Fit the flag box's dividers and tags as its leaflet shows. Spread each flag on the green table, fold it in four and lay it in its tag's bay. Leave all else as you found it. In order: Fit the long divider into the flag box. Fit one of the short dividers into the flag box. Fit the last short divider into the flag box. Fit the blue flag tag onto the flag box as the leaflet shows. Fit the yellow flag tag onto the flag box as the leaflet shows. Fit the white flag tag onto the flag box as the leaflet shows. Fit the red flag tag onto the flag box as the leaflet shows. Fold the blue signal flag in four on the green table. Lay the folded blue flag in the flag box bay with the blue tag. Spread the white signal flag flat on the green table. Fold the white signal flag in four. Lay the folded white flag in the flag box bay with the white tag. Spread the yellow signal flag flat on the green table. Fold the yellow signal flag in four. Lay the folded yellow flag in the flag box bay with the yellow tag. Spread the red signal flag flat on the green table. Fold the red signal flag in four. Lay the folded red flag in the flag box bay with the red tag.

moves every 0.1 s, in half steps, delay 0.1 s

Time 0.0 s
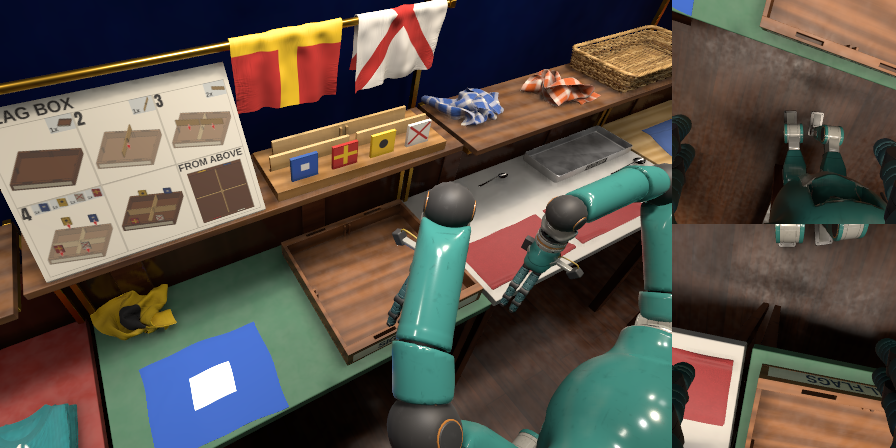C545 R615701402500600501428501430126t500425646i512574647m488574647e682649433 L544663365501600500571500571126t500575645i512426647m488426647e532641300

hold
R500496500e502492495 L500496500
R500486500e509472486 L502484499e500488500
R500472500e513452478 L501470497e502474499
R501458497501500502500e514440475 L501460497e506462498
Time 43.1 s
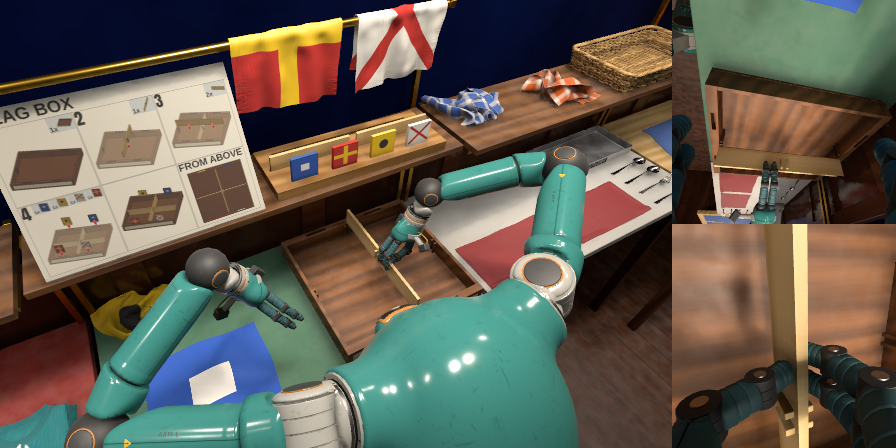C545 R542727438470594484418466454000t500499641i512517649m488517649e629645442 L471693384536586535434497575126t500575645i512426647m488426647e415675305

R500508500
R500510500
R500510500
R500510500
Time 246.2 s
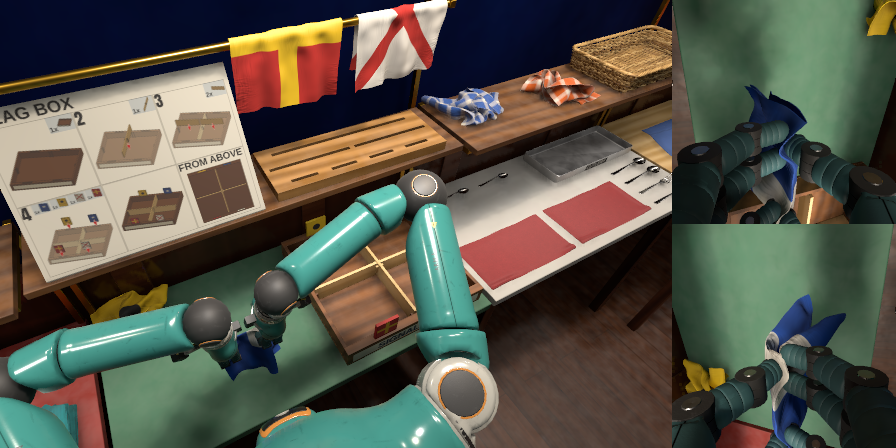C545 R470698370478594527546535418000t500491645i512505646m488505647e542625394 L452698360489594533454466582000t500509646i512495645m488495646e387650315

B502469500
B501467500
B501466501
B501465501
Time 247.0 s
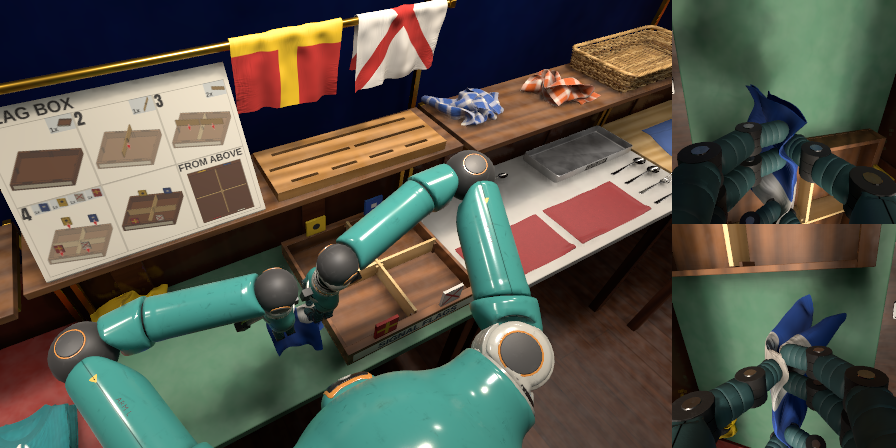C545 R494698385478594527546535418000t500491645i512505646m488505647e568625410 L477698375489594533453466582000t500509646i512495645m488495646e413650330

B502460500
B501460500
B501460500
B502460500
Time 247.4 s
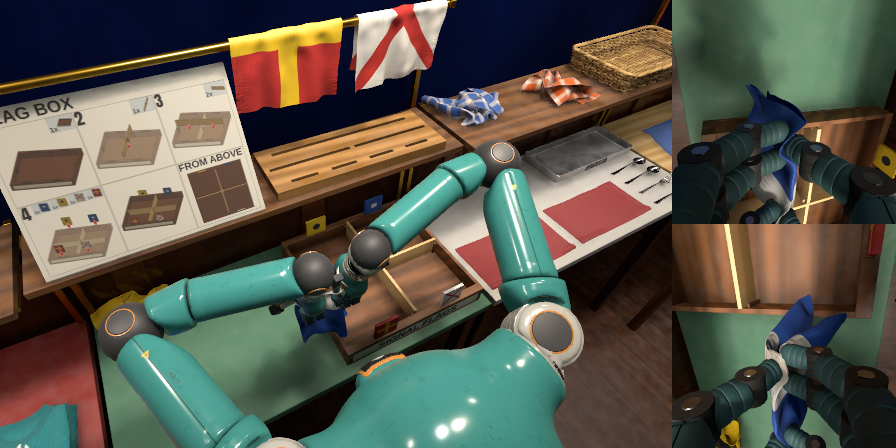C545 R509698394478594527546535418000t500491645i512505646m488505647e583625419 L491698384489594533453466582000t500509646i512495645m488495646e427650340

B502460500
B502460500
B501460501
B501461501
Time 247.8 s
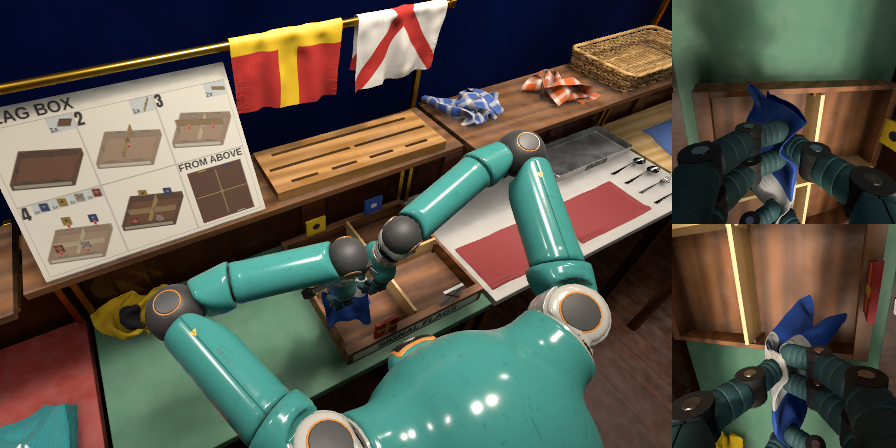C545 R524698403478594527546535418000t500491645i512505646m488505647e597625428 L506698393489594533453466582000t500509646i512495645m488495646e442650349

B501462500
B502463500
B502464500
B501465500
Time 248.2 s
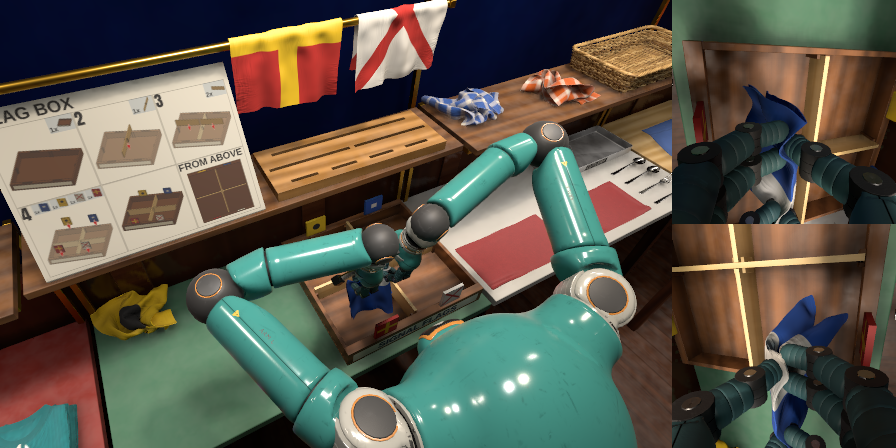C545 R537698412478594527546535418000t500491645i512505646m488505647e611625437 L520698401489594533453466582000t500509646i512495645m488495646e456650357

B501466500
B501468500
B501470500
B501472500
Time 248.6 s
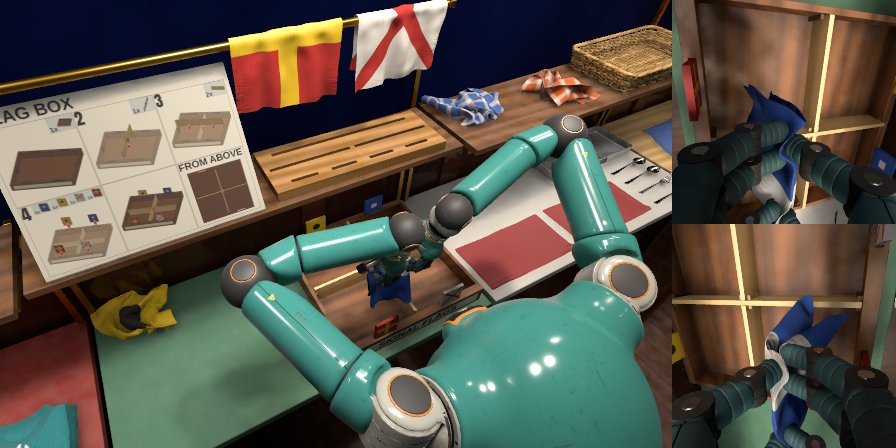C545 R550698419478594527546535418000t500491645i512505646m488505647e623625444 L532698409489594533453466582000t500509646i512495645m488495646e468650364

B501473500
B501475500
B501478500
B501480500
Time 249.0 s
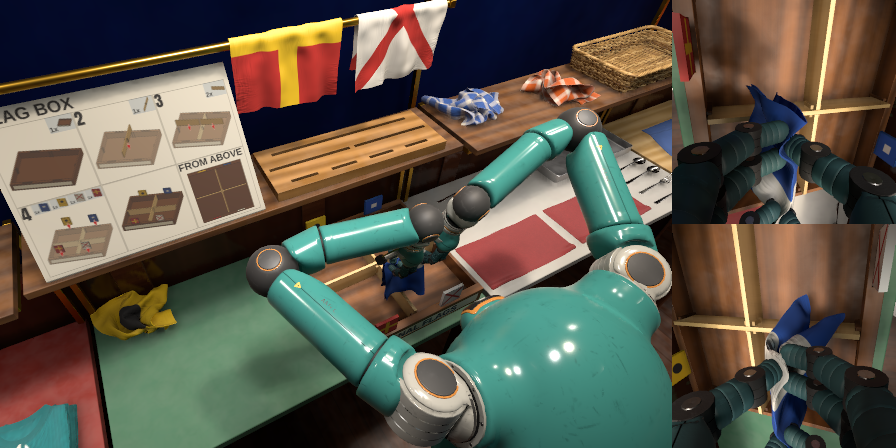C545 R559698425477594527546535418000t500491645i512505646m488505647e632625450 L541698414489594533453466582000t500509646i512495645m488495646e477650370

B501482500
B501485500
B500487500
B500490500
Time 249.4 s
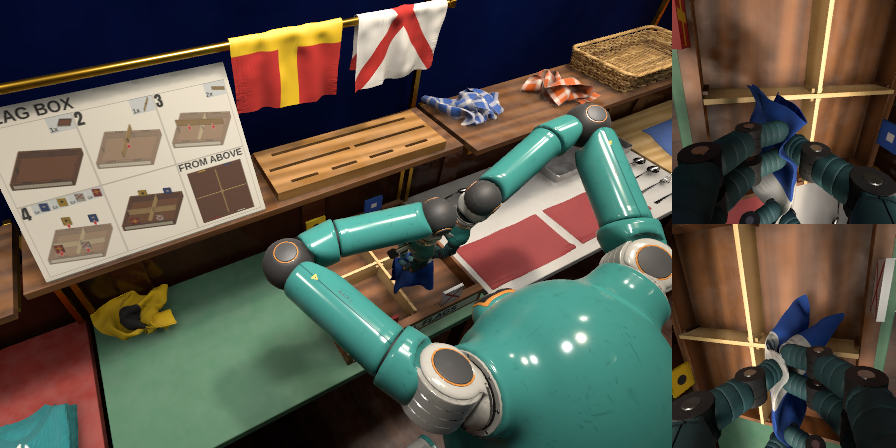C545 R565698428478594527546535418000t500491645i512505646m488505647e638625453 L547698418489594533453466582000t500509646i512495645m488495646e483650374

B500492500
B500495500
hold
hold
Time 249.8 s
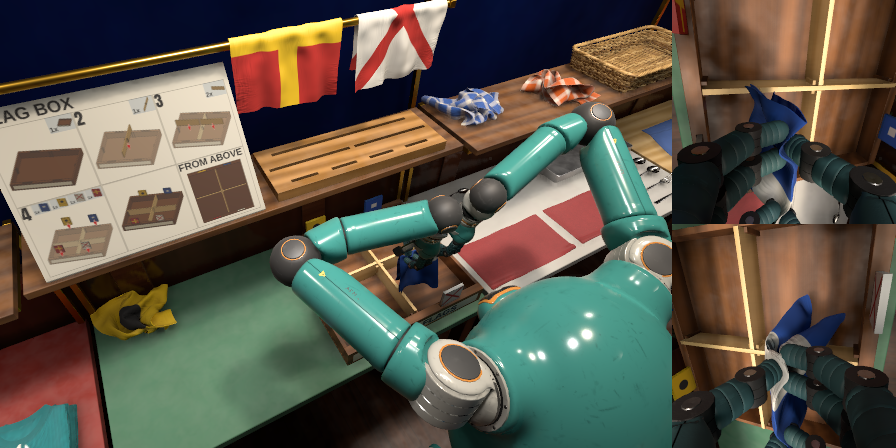C545 R567698430478594527546535418000t500491645i512505646m488505647e640625454 L549698419489594533453466582000t500509646i512495645m488495646e485650375

hold
hold
hold
R500500500 L500500500500500500500
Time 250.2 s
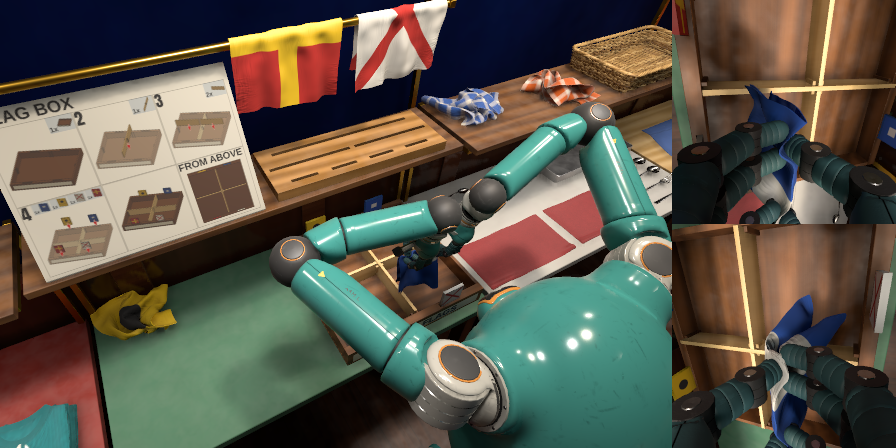C545 R566698429478594527546535418000t500491645i512505646m488505647e640625454 L549698419489594533453466582000t500509646i512495645m488495646e485650375

R500500500 L500500500
hold
hold
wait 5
R507502512501498502500 L507500512503500501500
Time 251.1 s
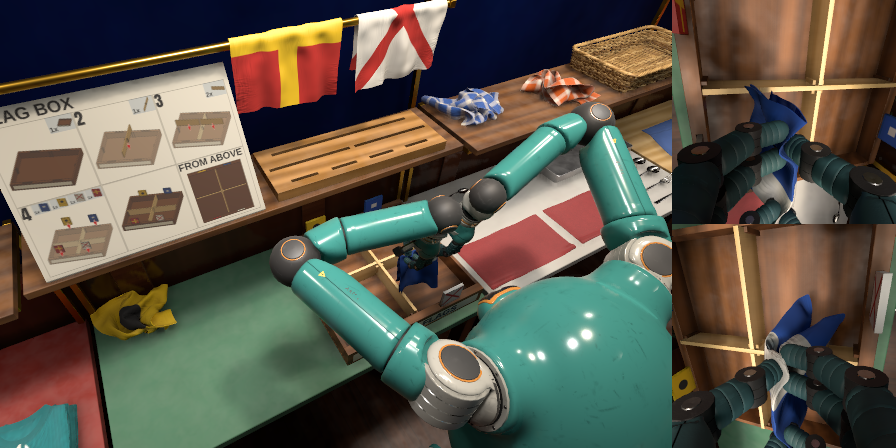C545 R566698429478594527546535418000t500491645i512505646m488505647e640625454 L549698419489594533453466582000t500509646i512495645m488495646e485650375

R515504527504498505500 L515502527506500504500
R521506539508500505500 L521504539508500505500
R526506546511500506500 L524506546511500506500
R526508550511500506500 L524508551513500506500
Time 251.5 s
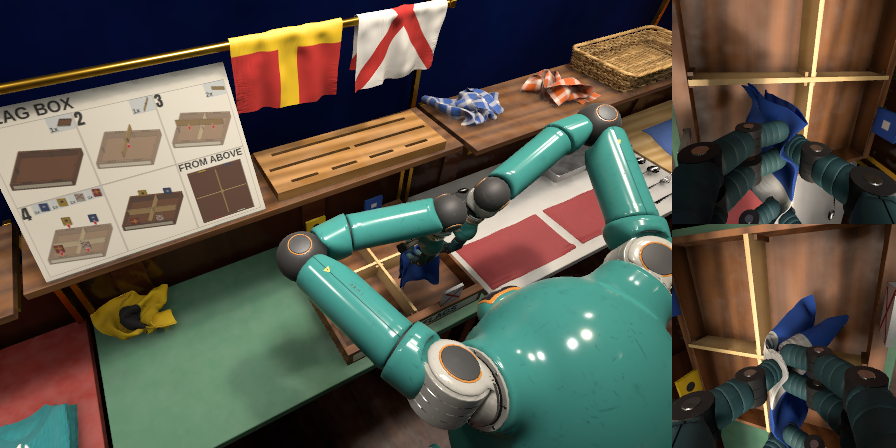C545 R570699436475592531546539420000t500491644i512505646m488505647e648627456 L552699426486592537454461580000t500509646i512495645m488495646e490651381

R522512552511502506500 L523510553513500506500
R511520551511502506500 L511518551511502506500
R500528549508500505500 L498528550508502505500
R490534547506500504500 L488538547506500504500
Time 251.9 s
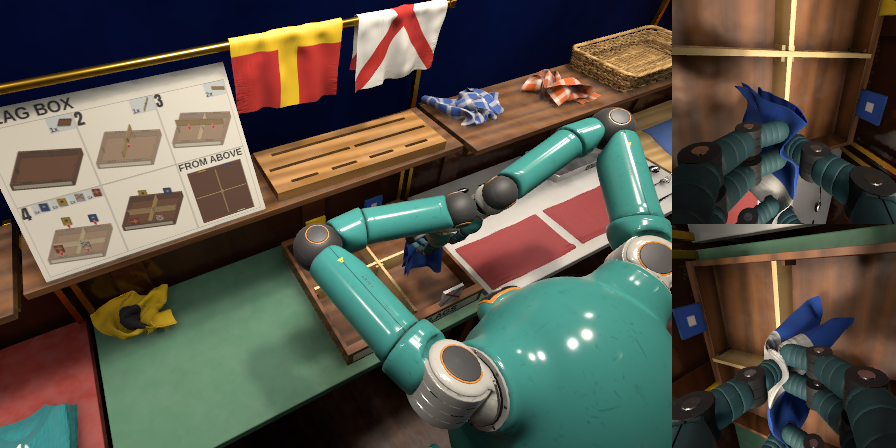C545 R573702447470588538543547423000t500491644i512505646m488505647e655631457 L556702437483588544457453577000t500509646i512495645m488495646e495653385

R486538546505502502500 L483540545505500502500
R484538543505500502500 L484538541505500502500
R487534537505500502500 L484534536505500502500
R490528530505500502500e493514505 L487528528505500502500
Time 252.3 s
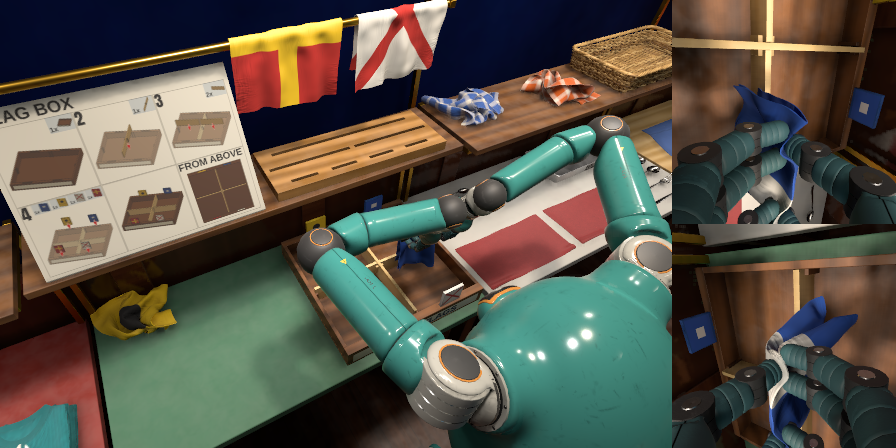C545 R570710456469586541542551425000t500491644i512505646m488505647e654637459 L553710446481586547458449575000t500509646i512495645m488495646e496658386

R492520523 L491520521
R496510512 L494512511
hold
hold
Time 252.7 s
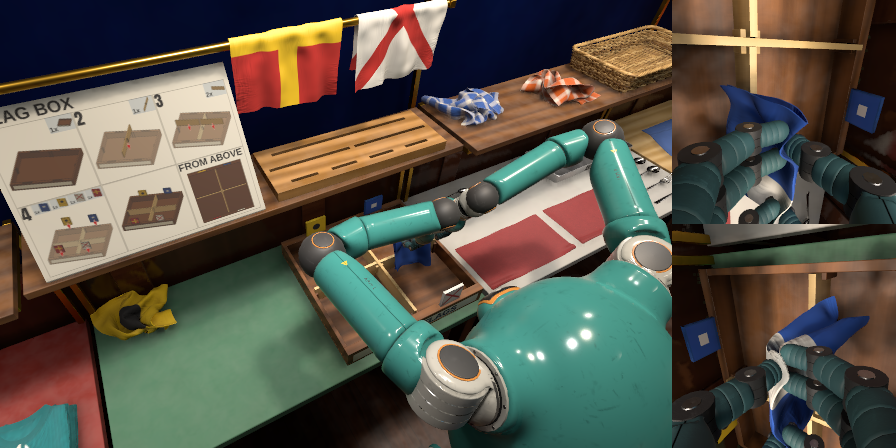C545 R568714460468585542542553426000t500491644i512505646m488505647e654638459 L551714450480585549458447574000t500509646i512495645m488495646e497660387

hold
R500500500e503510501
Re508532505
Re512550508
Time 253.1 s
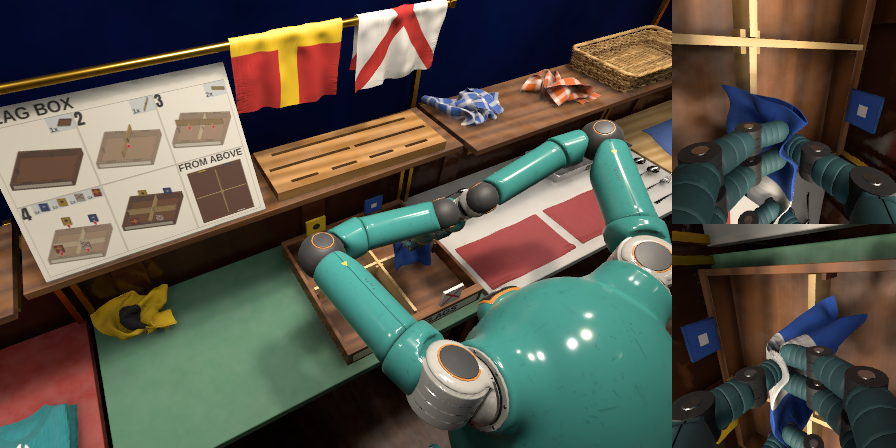C545 R568713460468585542542553426000t500491644i512505646m488505647e654641460 L551714450480585549458447574000t500509646i512495645m488495646e497659386

Re514562509
Re513562506
Re510562503
Re507564502
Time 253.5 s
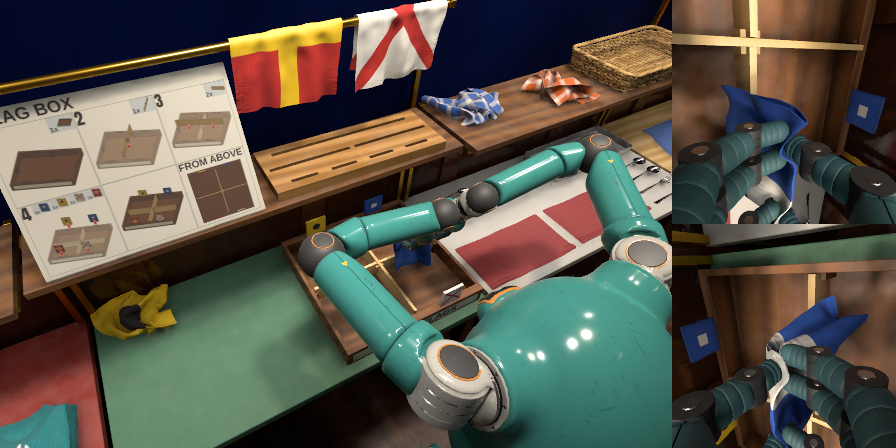C545 R568713460468585542542552426000t500491644i512505646m488505647e657654461 L551714450480585549458447574000t500509646i512495645m488495646e497659386

Re504566500
Re503566497
R500500500e502568493
Re499568492
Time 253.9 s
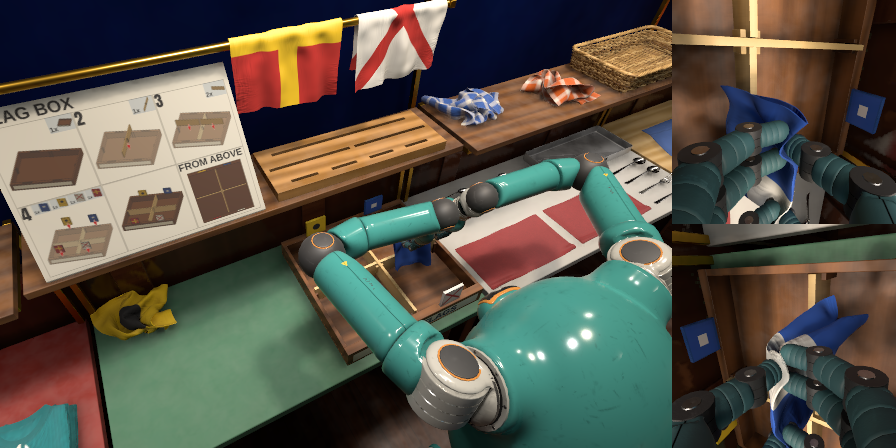C545 R568714460468585542542552426000t500491644i512505646m488505647e658668460 L551714450480585549458447574000t500509646i512495645m488495646e497659386

Re497550493
hold
hold
hold
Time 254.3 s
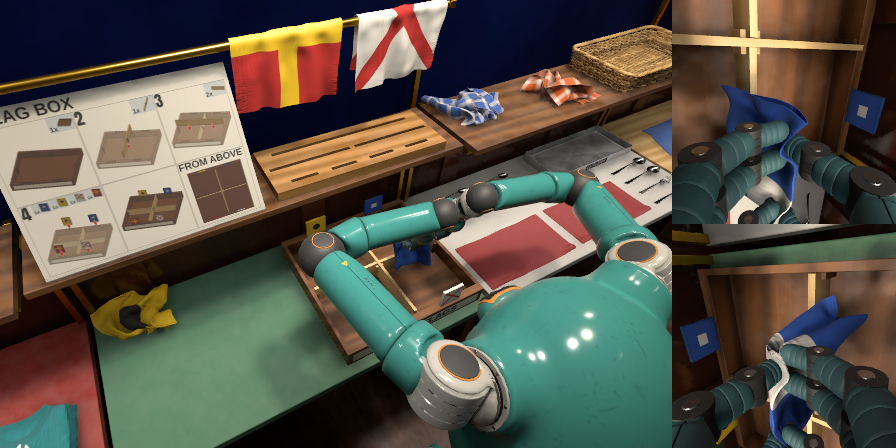C545 R568714460468585542542552426000t500491644i512505646m488505647e657675459 L551714450480585549458447574000t500509646i512495645m488495646e497659386

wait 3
R498508507 L496506506
R495516515 L492514512
R491524521 L488524520
R488526524 L485528523
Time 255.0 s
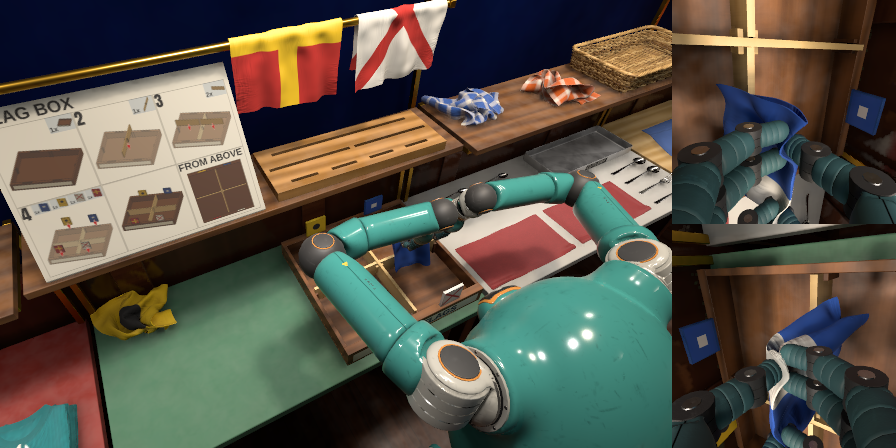C545 R567716462468585542542552426000t500491644i512505646m488505647e657676459 L550716452480585549458447574000t500509646i512495645m488495646e497661386

R485530527 L484530525
R483530528 L482530526
R484530530 L481530529
R484530530499500498500 L480530531497500499500
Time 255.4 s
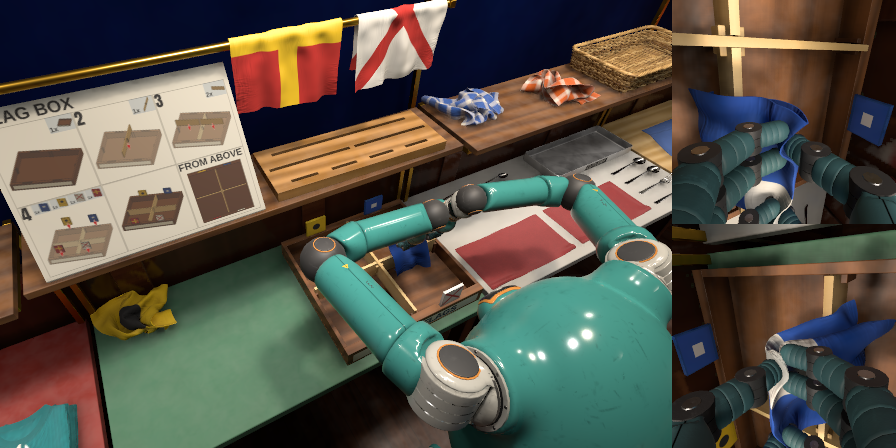C545 R564722468468585542542552426000t500491644i512505646m488505647e656679459 L547722458480585549458448574000t500509646i512495645m488495646e497664387

R484528532497500499500 L480528531
R483524532495500498500 L480526531497500497500
R483524534495500498500 L480524531495500498500
R481524535495500498500 L478524532495500498500
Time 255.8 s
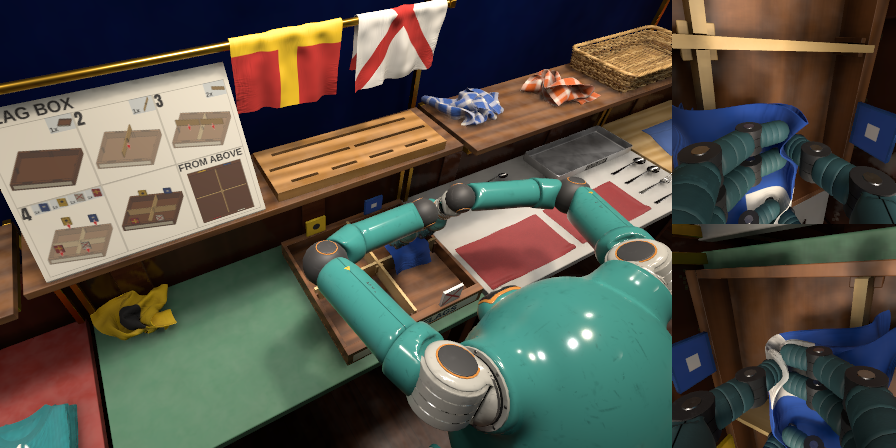C545 R560728474470587540543550424000t500491644i512505646m488505647e652680458 L543728464482587547458450576000t500509646i512495645m488495646e499667387

R481526535495500498500 L479526534494500496500
R481524535495502498500 L479526534494498496500
R481524533494502496500 L476524533492498497500
R481522535492500497500 L478524532492500497500
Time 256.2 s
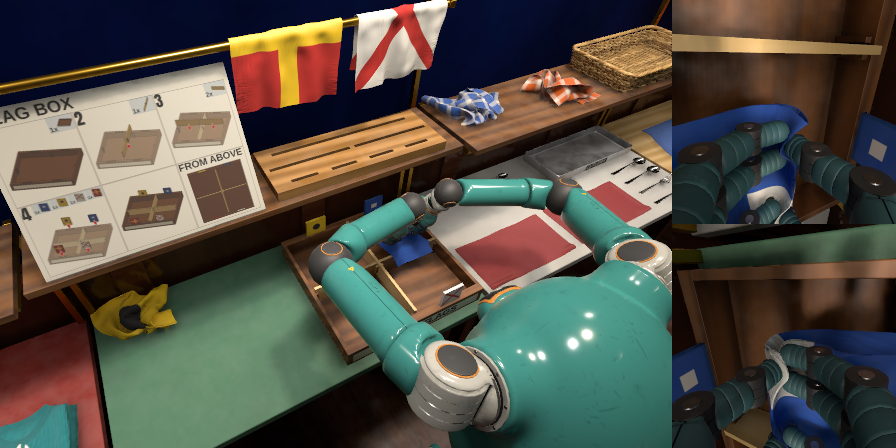C545 R556733481472589536544545422000t500491644i512505646m488505647e647682458 L539733472484589543456455578000t500509646i512495645m488495646e503670389

R481522535492500497500 L477524535492500497500
R482522537492500495500 L479524534492500495500
R483524534492500495500 L478524532492500495500
R483524534492500497500 L478524532492500497500
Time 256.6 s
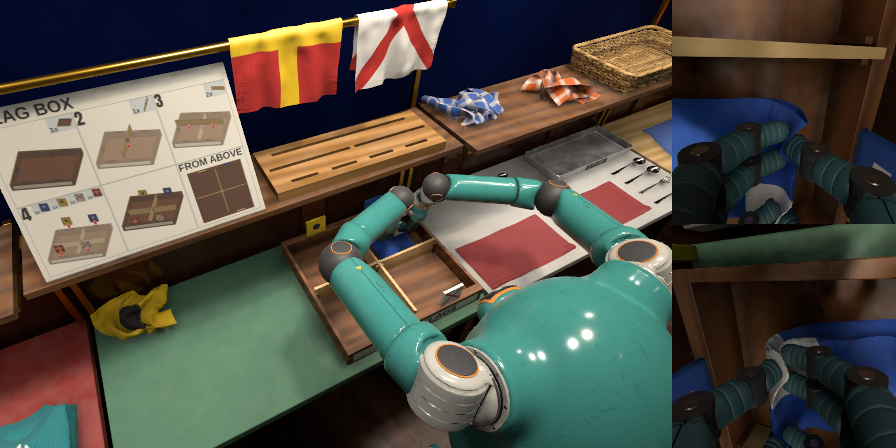C545 R552738488475592530545539420000t500491644i512505646m488505647e640682457 L535738479487592537455462581000t500509646i512495645m488495646e508672392

R486526529494502496500 L480526527493498498500
R490526523498502494500 L486526520496498500500
R493524516 L490524513
R495518510 L492520507499498503500
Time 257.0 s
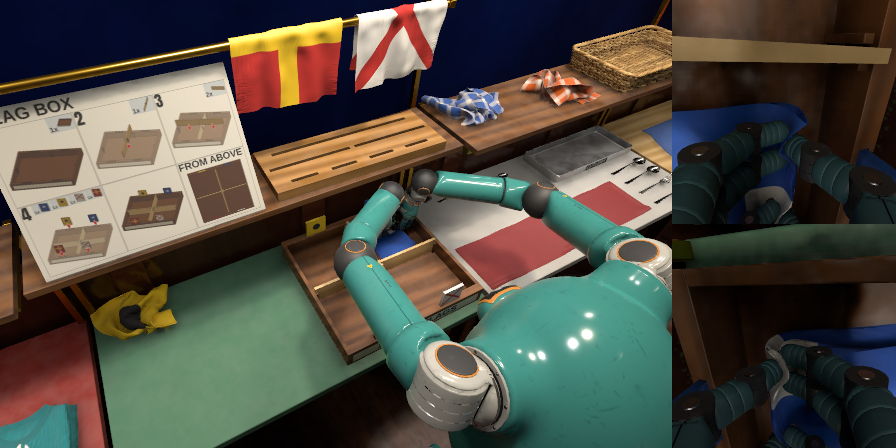C545 R549744493478594527546534418000t500491644i512505646m488505647e633683456 L533744484489594533454466582000t500509646i512495645m488495646e516675395

L493512503
R501504504
hold
R503502501
hold
Rt500525485 Lt500472483
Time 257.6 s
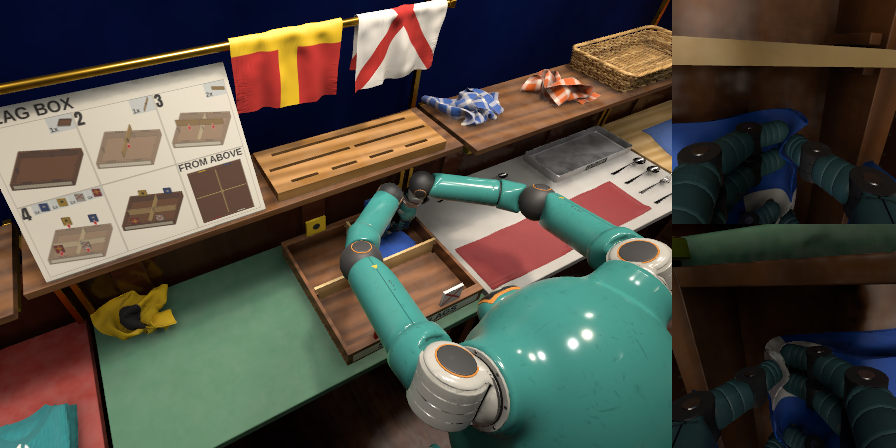C545 R549745494478594527546534418000t500491644i512505646m488505647e633684455 L532745485488594533454466582000t500509646i512495645m488495646e517676396

Rt500518490i500487493m500486492 Lt500480488i500511494m500513493
Rt500502498i500501498m500501498 Lt500497496i500497499m500499498
Rt500491501i500511500m500511500 Lt500509499i500488501m500488500
Rt500489501i500513500m500513500 L497502499t500511500i500487502m500487501
Rt500489501i500512501m500512500 Lt500511501i500488502m500488501
Rt500495501i500507501m500506501 Lt500505501i500495501m500495501
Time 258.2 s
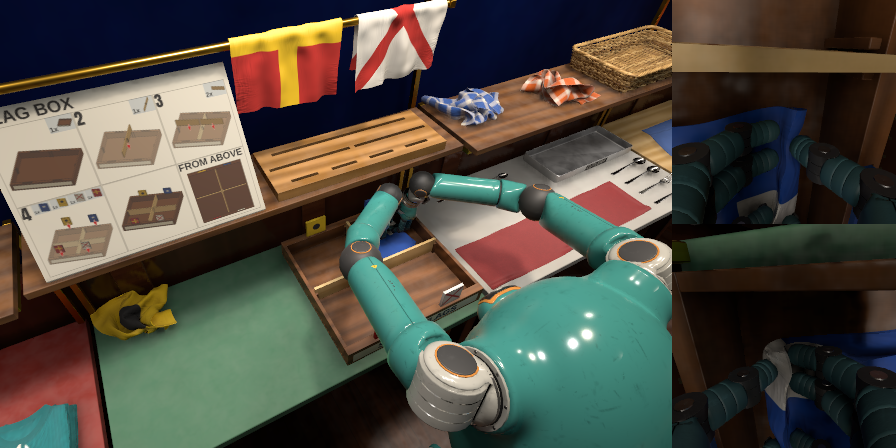C545 R549746494478594527546534418015t500483645i512515646m488515646e633684456 L531746485487594532454466582015t500517645i512485646m488485646e517676396

Rt500499500m500504501 Lt500501500i500497501m500497501
Rt500501500 Lt500499500i500497501m500498501
Ri500504501 Lm500497501
Rt500501500
Ri500504502
hold
Rm500502501
hold
Li500496502m500496502
hold
R500502500
R500492500 L500492500
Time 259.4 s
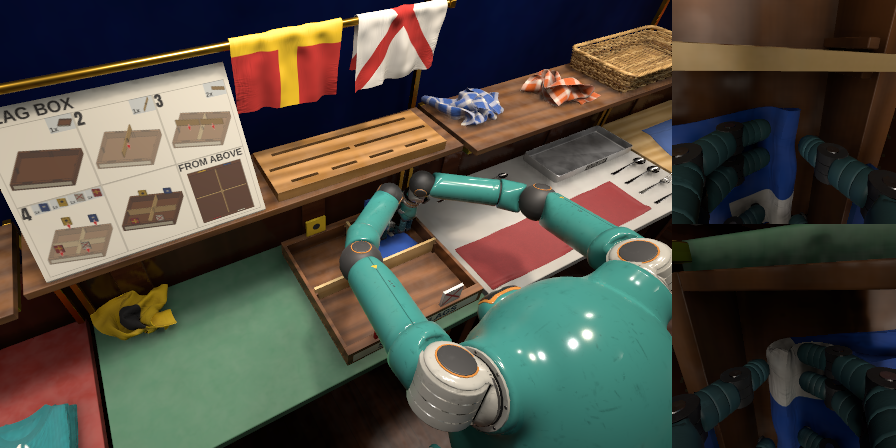C545 R549745494478594527546534418021t500481645i512518646m488519647e633684456 L532745485487594532454466582020t500519645i512482647m488482647e517676396

R500480500503500501500m500501501 L502480499503502501500
R501466497505500502500 L501466497505500502500
R505458492508500503500i500499499m500499499 L501460491506500504500i500501499m500501499
R511462483508500505500i500497499m500498499 L505460481508500505500i500502499m500502499
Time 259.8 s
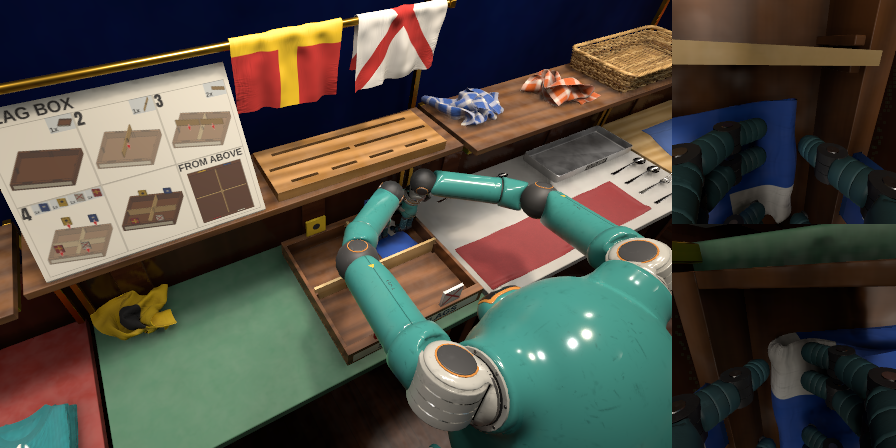C545 R550740494477593530546537419023t500481645i512521648m488520647e636681457 L532740484486593534454463581023t500519645i512479648m488479648e513673394

R516468475508500505500 L511466472510500505500i500502499m500502499
R517472468511500506500 L512470465511500506500e456478481
R518472463511500506500 L513472461511500506500e460478481
R520474462508500505500 L514474458510500505500e464482480
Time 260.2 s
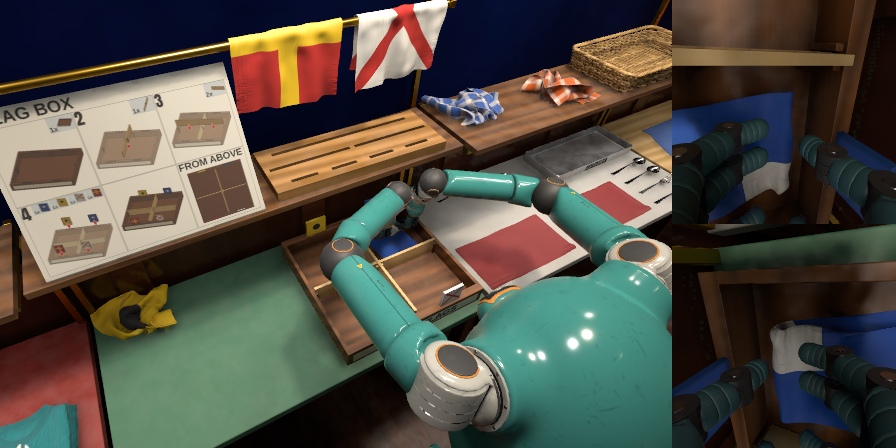C545 R553733488473589537544545422021t500481645i512518647m488518647e644681458 L534733478482589542456455578021t500519645i512481647m488481647e503668390

R520474464508500503500 L512472459508500503500m500501500
R523478465 L509478458503500503500
R525480465 L509480456
R526478466 L509478456
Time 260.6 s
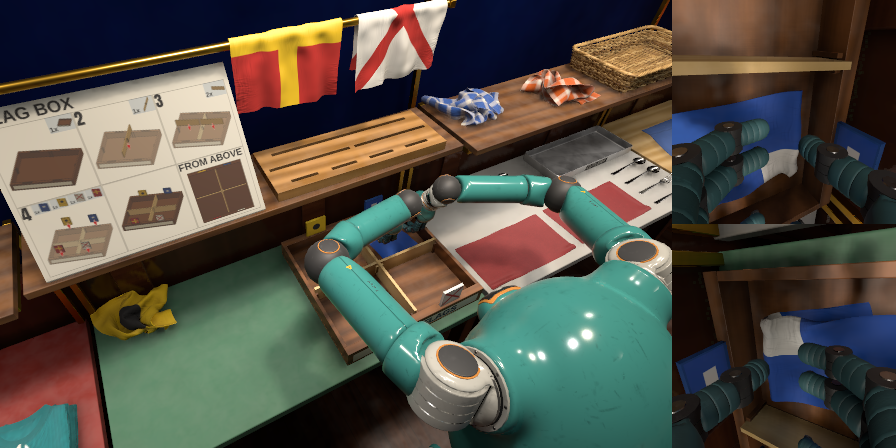C545 R557727481471586541543550425021t500481645i512518647m488518647e650679459 L536727469480586546458450575020t500519645i512481647m488482647e497665386

R525480465 L509478456
R525480465501502497500 L509480456498498501500
R525480465 L509480458
R522480468 L508480460
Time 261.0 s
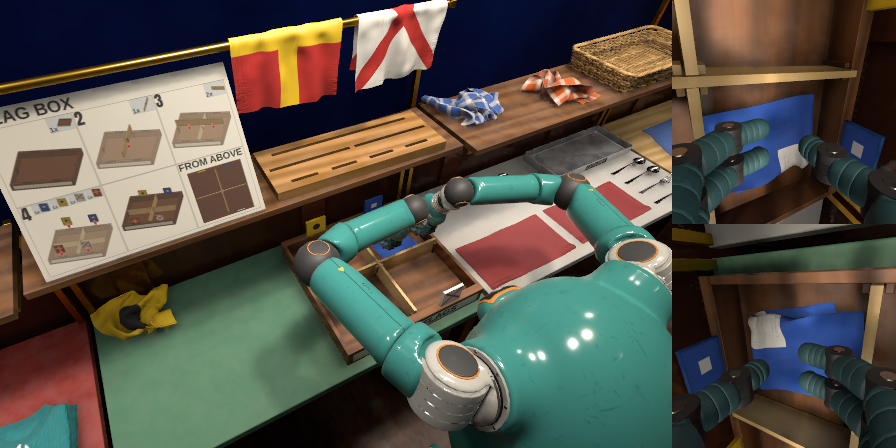C545 R564722472472586542542550425020t500481645i512518647m488518647e654677459 L538722458479586546457450575020t500519645i512481647m488482647e493662383

R521484471 L505482464
R517488476 L506486470
R513490484 L505490479
L502496489
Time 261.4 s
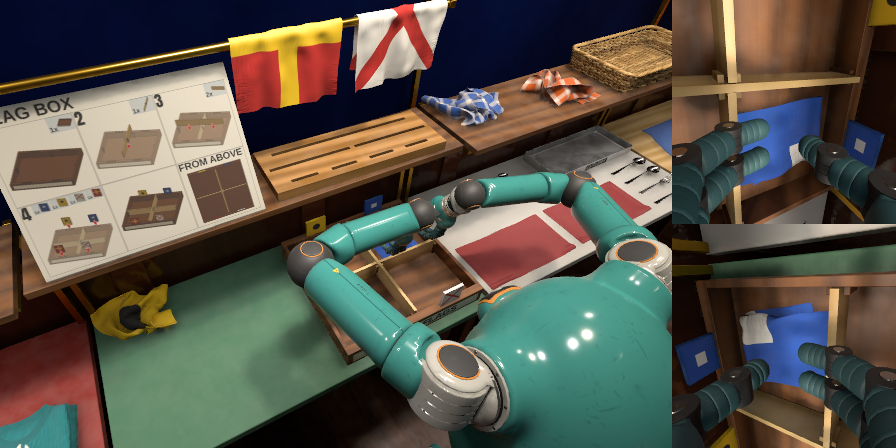C545 R567719467472586542542550425020t500481645i512518647m488518647e657675459 L539719452479586546457450575020t500519645i512481647m488482647e491660381

R501498497
hold
hold
B499500500
B491498500
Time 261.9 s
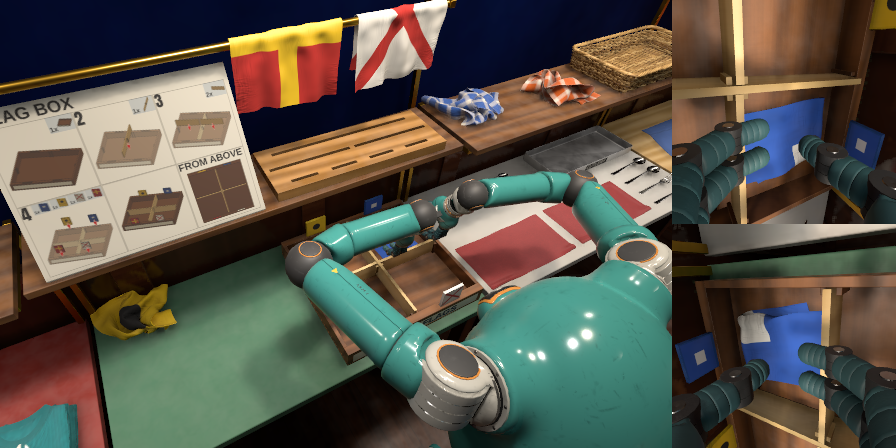C545 R568719467472586542542550424020t500481645i512518647m488518647e657675459 L539719451479587545457450575020t500519645i512481647m488482647e491660381

B476494500
B461490500
L508494493501500502500 B453487500
B453487500
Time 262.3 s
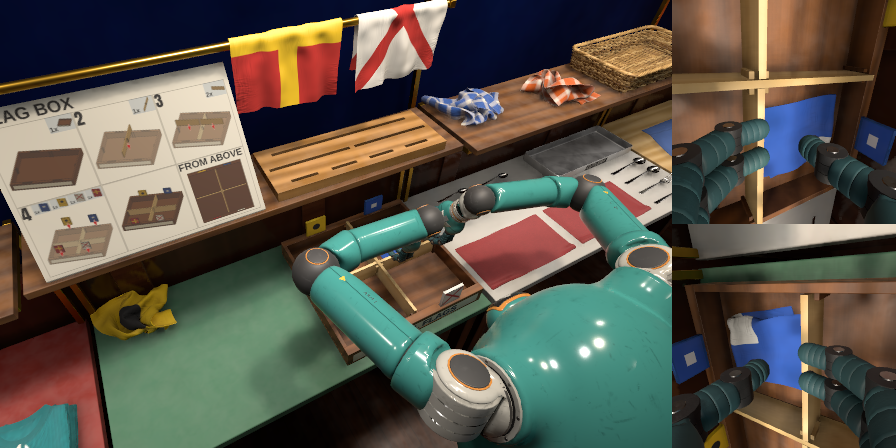C545 R575719458472587542542550424020t500481645i512518647m488518647e667675449 L547719442479587545457450576020t500519645i512481647m488482647e501660371

B461490501
B476494501
hold
hold
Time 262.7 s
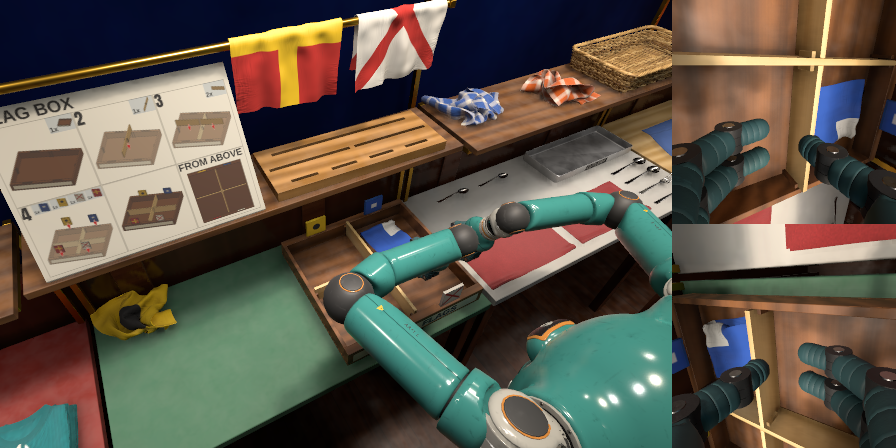C545 R587718447472586542542550425020t500481645i512518647m488518647e675675440 L558718431478586545457450575020t500519645i512481647m488482647e510660362

hold
L500500500
hold
hold
